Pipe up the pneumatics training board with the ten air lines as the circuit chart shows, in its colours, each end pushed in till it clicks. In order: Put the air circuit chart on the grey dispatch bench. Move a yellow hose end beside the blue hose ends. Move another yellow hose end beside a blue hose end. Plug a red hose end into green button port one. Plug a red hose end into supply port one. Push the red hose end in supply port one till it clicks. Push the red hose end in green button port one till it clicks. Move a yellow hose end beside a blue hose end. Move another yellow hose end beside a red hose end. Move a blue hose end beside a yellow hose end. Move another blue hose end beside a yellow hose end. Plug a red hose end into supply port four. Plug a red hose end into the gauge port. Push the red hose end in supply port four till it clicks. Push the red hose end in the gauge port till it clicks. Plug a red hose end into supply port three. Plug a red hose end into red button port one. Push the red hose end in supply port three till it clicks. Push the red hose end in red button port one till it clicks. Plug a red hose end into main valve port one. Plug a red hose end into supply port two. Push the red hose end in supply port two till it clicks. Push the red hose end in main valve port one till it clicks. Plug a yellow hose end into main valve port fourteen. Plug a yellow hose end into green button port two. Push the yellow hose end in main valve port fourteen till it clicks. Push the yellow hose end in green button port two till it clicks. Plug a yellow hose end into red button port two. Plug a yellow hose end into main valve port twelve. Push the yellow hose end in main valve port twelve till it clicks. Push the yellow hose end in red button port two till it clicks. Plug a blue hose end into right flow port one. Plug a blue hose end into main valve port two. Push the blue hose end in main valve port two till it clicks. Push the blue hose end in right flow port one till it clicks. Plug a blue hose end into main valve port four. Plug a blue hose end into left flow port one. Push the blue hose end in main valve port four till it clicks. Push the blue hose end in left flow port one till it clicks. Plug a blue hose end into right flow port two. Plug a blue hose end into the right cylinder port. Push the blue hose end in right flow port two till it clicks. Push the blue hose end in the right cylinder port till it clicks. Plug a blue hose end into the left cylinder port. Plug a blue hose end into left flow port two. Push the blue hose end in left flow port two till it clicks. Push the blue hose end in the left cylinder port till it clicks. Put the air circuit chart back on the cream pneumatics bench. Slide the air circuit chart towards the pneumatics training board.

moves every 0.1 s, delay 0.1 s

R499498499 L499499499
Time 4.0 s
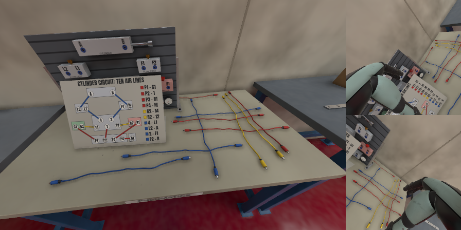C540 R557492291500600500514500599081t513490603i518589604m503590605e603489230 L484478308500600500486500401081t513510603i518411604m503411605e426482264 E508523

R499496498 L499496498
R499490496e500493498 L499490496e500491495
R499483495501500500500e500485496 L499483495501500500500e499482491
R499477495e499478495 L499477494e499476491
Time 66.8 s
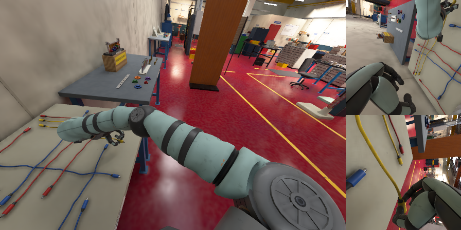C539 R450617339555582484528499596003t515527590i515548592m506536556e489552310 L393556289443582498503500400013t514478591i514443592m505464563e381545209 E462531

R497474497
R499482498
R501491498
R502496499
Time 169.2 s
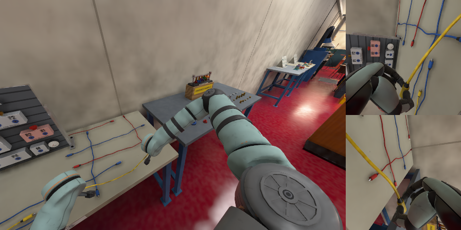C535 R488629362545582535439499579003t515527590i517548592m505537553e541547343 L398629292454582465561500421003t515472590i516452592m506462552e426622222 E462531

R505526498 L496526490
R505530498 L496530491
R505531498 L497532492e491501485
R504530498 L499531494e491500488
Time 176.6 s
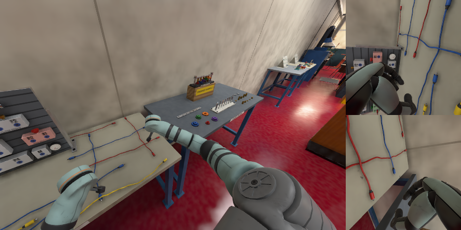C535 R481627392542582538433500574013t514521590i514558592m505536562e545599330 L405626299451582469554501416013t514479591i514443591m506463562e426621228 E462531

B555515500
B559516500
B559516500
B557516500
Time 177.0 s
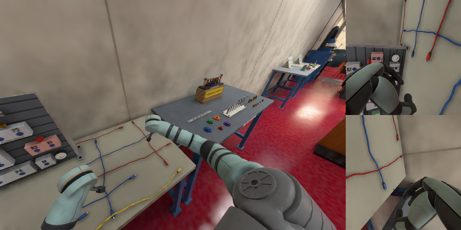C535 R482627392542582538433501574013t514521590i514558592m505536562e547599329 L406627299452582469554500416013t514479591i514443591m506463562e429621226 E462531

B552515500
B545513500
B536510500
B525507500
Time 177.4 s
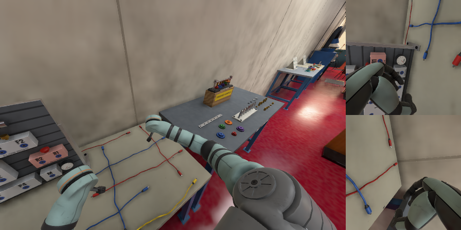C535 R483627391543582538433501574013t514521590i514558592m505536562e549599328 L407627298452582469554500416013t514479591i514443591m506463562e430621225 E462531

B513503500
hold
hold
hold
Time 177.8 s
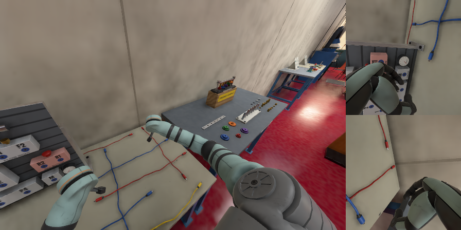C535 R483627391542582538433501574013t514521590i514558592m505536562e548599328 L407626298451582469554500416013t514479591i514443591m506463562e429621226 E462531

hold
R497500501
hold
hold
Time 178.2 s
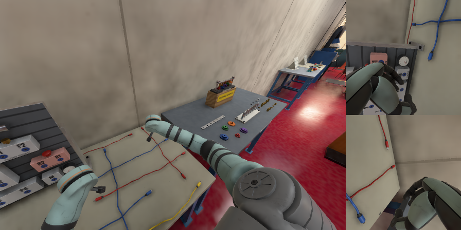C535 R482627392543582538433501574013t514521590i514558592m505536562e547599329 L406627299452582469554500416013t514479591i514443591m506463562e429621226 E462531

hold
R504501500 L499502503
R508507502 L497507510
R513515506500499500500 L495514519
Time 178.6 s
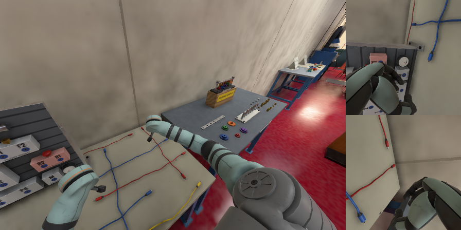C535 R484629393542582538433501574013t514521590i514558592m505536562e548599329 L406628301451582469554500416013t514479591i514443591m506463562e427620228 E462531

R518520508 L493520526500501500500
R521525509501499500500 L492525530
R522528509 L492528531501501499500
R519527508 L494528528
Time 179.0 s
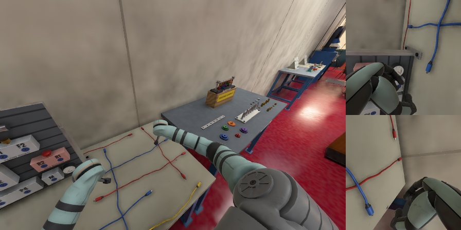C535 R491639396542582539432500573013t514521590i514558592m505536562e553600327 L403638312451581468554500416014t514479591i514443591m506463562e425616233 E462531

R514525506500499501500 L495526523
R510520503 L495521515501502500500
R506512501 L497514508
L499506502
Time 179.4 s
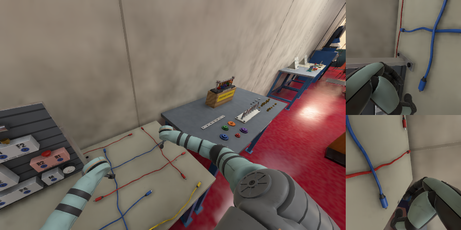C535 R497650399541582539431500572013t514521590i514558592m505536562e557602325 L400650322451581469553500415014t514479591i514443591m506463562e424609241 E462531

R500499498
R500498498
hold
R500499499 L500499499
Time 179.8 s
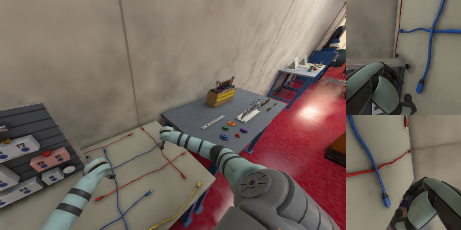C535 R497650399541582539431500572013t514521590i514558592m505536562e557602325 L400650322451582470552500415014t514479591i514443591m506463562e424609241 E462531

R499502499501500499500 L500503499501499500500
R499506498501501499500 L500507499e499496503
R498511498500502500500 L500511500500499499500e500496505
R498514498500502500500 L500514500500498499500e504497506
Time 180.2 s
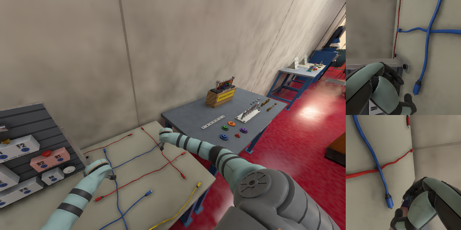C535 R497654399542582539432500573013t514521590i514558592m505536562e555604325 L400654322452582469554500416014t514479591i514443591m506463562e424608242 E462531

R499513498 L500514499e504498505
R499509499 L500510499
R500506499 L500507498
R500503498 L500504498
